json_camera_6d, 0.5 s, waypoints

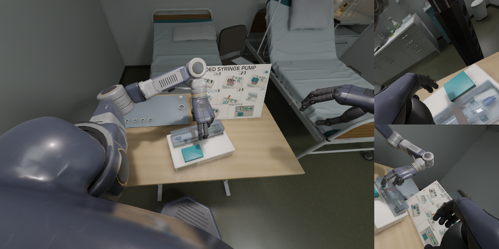R 388 -31 402, -23 35 91, -65 -75 12, 47, tips 15 16 124, 21 78 126, 4 77 125, -13 78 122, -28 80 109. L 48 14 570, 0 59 81, -29 -77 56, 85, tips 15 3 124, 24 -97 125, 6 -97 126, -10 -40 66, -21 -40 59. Base. Head 26 54. Camera 1494, 0 -58 -81
{"right": {"position": [0.388, -0.031, 0.402], "rotation": [-0.725, 0.559, -0.402, -0.649, -0.751, 0.124], "gripper": 0.047, "thumb": [0.015, 0.016, 0.124], "index": [0.021, 0.078, 0.126], "middle": [0.004, 0.077, 0.125], "ring": [-0.013, 0.078, 0.122], "little": [-0.028, 0.080, 0.109]}, "left": {"position": [0.048, 0.014, 0.570], "rotation": [-0.958, 0.232, -0.165, -0.285, -0.775, 0.564], "gripper": 0.085, "thumb": [0.015, 0.003, 0.124], "index": [0.024, -0.097, 0.125], "middle": [0.006, -0.097, 0.126], "ring": [-0.010, -0.040, 0.066], "little": [-0.021, -0.040, 0.059]}, "base": [0.000, 0.000, 0.000], "head": [0.458, 0.944]}

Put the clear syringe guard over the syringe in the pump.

{"right": {"position": [0.387, -0.031, 0.402], "rotation": [-0.725, 0.560, -0.402, -0.649, -0.751, 0.125], "gripper": 0.047, "thumb": [0.015, 0.016, 0.124], "index": [0.021, 0.078, 0.126], "middle": [0.004, 0.077, 0.125], "ring": [-0.012, 0.078, 0.122], "little": [-0.028, 0.079, 0.109]}, "left": {"position": [0.042, 0.013, 0.486], "rotation": [-0.958, 0.230, -0.168, -0.285, -0.770, 0.571], "gripper": 0.085, "thumb": [0.015, 0.004, 0.124], "index": [0.024, -0.096, 0.125], "middle": [0.006, -0.097, 0.126], "ring": [-0.010, -0.040, 0.066], "little": [-0.021, -0.040, 0.059]}, "base": [0.000, 0.000, 0.000], "head": [0.458, 0.944]}
